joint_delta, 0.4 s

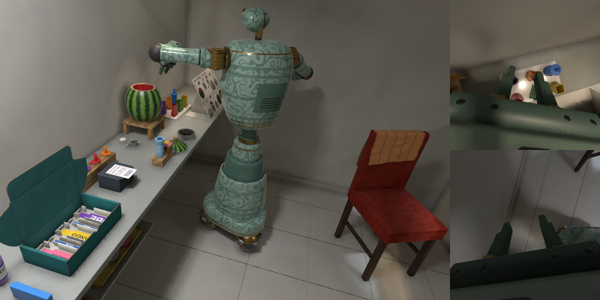R joints 45 60 -75 119 96 -135 35, 305 -375 104, -12 -50 -86, -97 25 -1, 48. L joints 95 68 -95 108 84 -85 -85, 535 396 292, 48 20 -86, 39 -92 1, 34. Torso joints 380. Base. Camera -1424 926 888, 76 -41 -50, -42 -90 10

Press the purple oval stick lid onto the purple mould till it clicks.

L540562518539562428517500 B500500500
